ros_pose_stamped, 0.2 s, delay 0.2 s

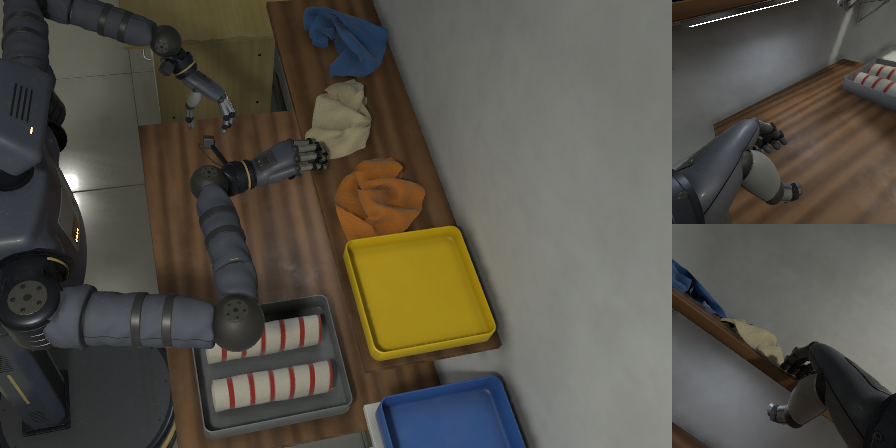R 596 52 1224, 76 14 -64, 63 11 77, 54, tips 14 13 124, 20 82 125, 4 82 125, -13 81 122, -28 83 110. L 424 330 1038, -11 -41 -90, -97 26 0, 60, tips 15 -9 125, 21 -84 125, 4 -85 125, -13 -86 121, -28 -87 109. Base. Camera 297 -816 2424, 23 50 -84, 97 -23 12
right_pose: {position: {x: 0.5962, y: 0.0517, z: 1.2239}, orientation: {x: 0.579, y: 0.695, z: 0.328, w: 0.273}}
right_gripper: {position: 0.0537}
right_thumb: {thumb_x: 0.0144, thumb_y: 0.0135, thumb_z: 0.1243}
right_index: {index_x: 0.0205, index_y: 0.0819, index_z: 0.1251}
right_middle: {middle_x: 0.0039, middle_y: 0.0823, middle_z: 0.1255}
right_ring: {ring_x: -0.0128, ring_y: 0.0806, ring_z: 0.1219}
right_little: {little_x: -0.0275, little_y: 0.0833, little_z: 0.1095}
left_pose: {position: {x: 0.4243, y: 0.3303, z: 1.0384}, orientation: {x: 0.594, y: -0.774, z: 0.131, w: 0.175}}
left_gripper: {position: 0.0603}
left_thumb: {thumb_x: 0.0149, thumb_y: -0.0093, thumb_z: 0.1246}
left_index: {index_x: 0.0212, index_y: -0.0845, index_z: 0.1253}
left_middle: {middle_x: 0.0040, middle_y: -0.0846, middle_z: 0.1254}
left_ring: {ring_x: -0.0128, ring_y: -0.0857, ring_z: 0.1215}
left_little: {little_x: -0.0275, little_y: -0.0872, little_z: 0.1092}
base: {forward: 0.0000, left: 0.0000, turn_left: 0.000}

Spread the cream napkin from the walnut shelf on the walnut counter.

right_pose: {position: {x: 0.5845, y: 0.0523, z: 1.2177}, orientation: {x: 0.581, y: 0.698, z: 0.322, w: 0.269}}
right_gripper: {position: 0.0379}
right_thumb: {thumb_x: 0.0145, thumb_y: 0.0134, thumb_z: 0.1243}
right_index: {index_x: 0.0215, index_y: 0.0729, index_z: 0.1251}
right_middle: {middle_x: 0.0044, middle_y: 0.0732, middle_z: 0.1235}
right_ring: {ring_x: -0.0127, ring_y: 0.0808, ring_z: 0.1219}
left_pose: {position: {x: 0.4251, y: 0.3305, z: 1.0381}, orientation: {x: 0.594, y: -0.774, z: 0.131, w: 0.175}}
left_gripper: {position: 0.0604}
left_thumb: {thumb_x: 0.0150, thumb_y: -0.0093, thumb_z: 0.1245}
left_index: {index_x: 0.0212, index_y: -0.0849, index_z: 0.1253}
left_middle: {middle_x: 0.0040, middle_y: -0.0847, middle_z: 0.1253}
left_ring: {ring_x: -0.0129, ring_y: -0.0862, ring_z: 0.1215}
left_little: {little_x: -0.0276, little_y: -0.0872, little_z: 0.1091}
